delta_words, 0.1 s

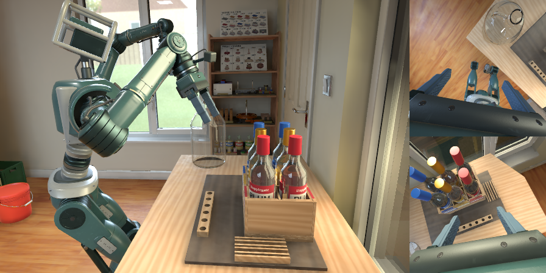R 12 145 750, 46 88 -13, -28 0 -96, 80. L -177 49 1355, 0 100 0, 39 0 -92, 110. Base. Camera 509, -1 26 96, 100 3 0

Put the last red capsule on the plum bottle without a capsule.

R left 4 down 1 tipaway 0 L right 0 B500500500
